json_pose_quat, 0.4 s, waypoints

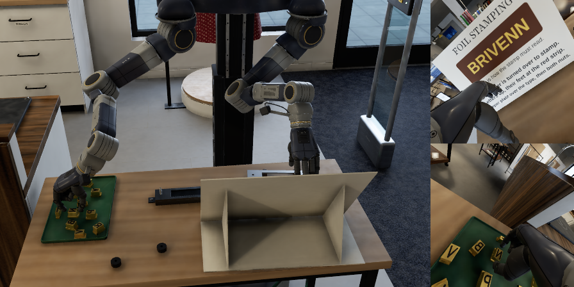R 477 -537 34, 0 0 -100, -11 -99 0, 19, tips 15 23 124, 16 71 125, 6 43 75, -10 40 66, -22 39 60. L 472 116 110, 0 -1 -100, -100 0 0, 96, tips 15 12 123, 21 -106 124, 4 -106 125, -13 -107 122, -28 -104 102. Base. Camera 1561 -200 927, -84 6 -54, 8 100 -1
{"right": {"position": [0.477, -0.537, 0.034], "rotation": [0.002, 0.999, -0.053, -0.002], "gripper": 0.019, "thumb": [0.015, 0.023, 0.124], "index": [0.016, 0.071, 0.125], "middle": [0.006, 0.043, 0.075], "ring": [-0.010, 0.040, 0.066], "little": [-0.022, 0.039, 0.060]}, "left": {"position": [0.472, 0.116, 0.110], "rotation": [0.003, 0.707, -0.707, 0.002], "gripper": 0.096, "thumb": [0.015, 0.012, 0.123], "index": [0.021, -0.106, 0.124], "middle": [0.004, -0.106, 0.125], "ring": [-0.013, -0.107, 0.122], "little": [-0.028, -0.104, 0.102]}, "base": [0.000, 0.000, 0.000]}

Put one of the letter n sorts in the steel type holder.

{"right": {"position": [0.476, -0.537, 0.026], "rotation": [0.002, 0.999, -0.053, 0.001], "thumb": [0.015, 0.022, 0.124], "index": [0.015, 0.071, 0.125]}}
